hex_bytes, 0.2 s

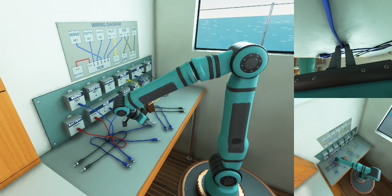R 4 515 726, 63 70 33, -47 0 88, 12. Camera 531, -2 44 90, 100 4 0

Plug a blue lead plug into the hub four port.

77A7FA766800800800FFF
